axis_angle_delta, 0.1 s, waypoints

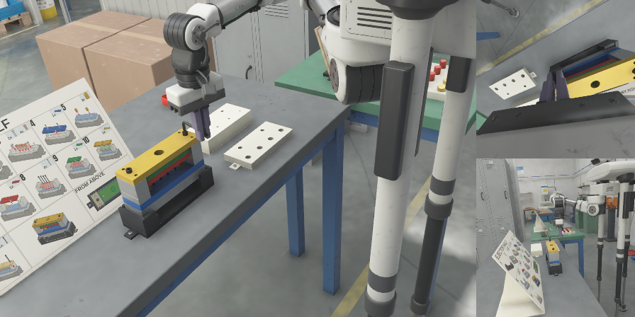R 543 121 179, 0 0 -100, 24 97 0, 5. Base. Camera -93 735 698, 55 -62 -56, -79 -61 -10

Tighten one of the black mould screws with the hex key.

position: 0.3 1.0 0.0; rotation: 0.09 -0.02 -1.00 6.0; gripper: 0.0
base: 0.0 0.0 0.0
